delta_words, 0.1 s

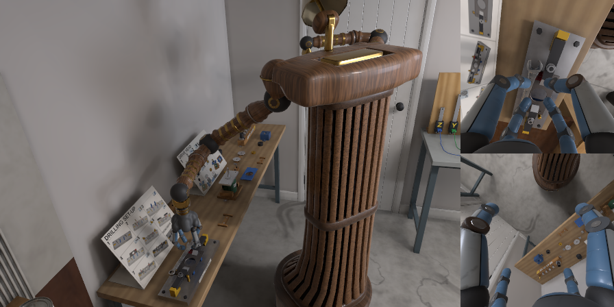R 423 664 2077, 1 100 0, -94 1 33, 195, tips 0 -110 179, 109 0 179, 0 109 179, -109 0 179. L -285 1076 1210, 0 100 0, 73 0 68, 46, tips 0 32 179, 32 0 179, 0 -33 179, -33 0 179. Base. Camera 1195, -4 46 89, 100 8 0

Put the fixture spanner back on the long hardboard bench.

R right 0 L left 5 down 1 near 4 ccw 18 open 1t500500500i500500500m500500500r500500500 B500500500
